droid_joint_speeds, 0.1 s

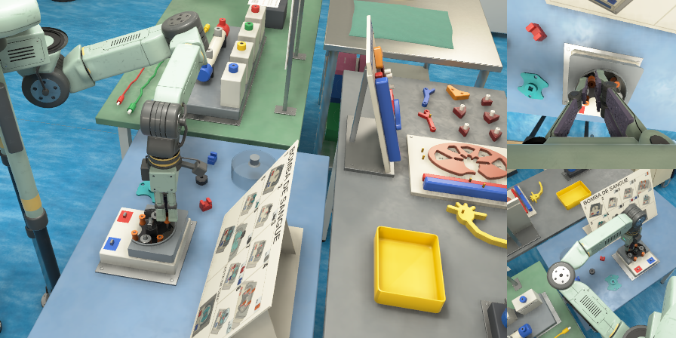R joints 18 108 83 108 70 90 -98, 347 -448 101, 0 0 -100, -49 -87 0, 12. Torso joints 616. Base. Camera 41 -1254 975, 41 63 -66, 86 -50 6

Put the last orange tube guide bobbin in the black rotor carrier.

[0.02, -0.03, 0.06, 0.03, 0.05, -0.05, -0.02, 1.00, 0.000, 0.000, 0.000, 0.00]
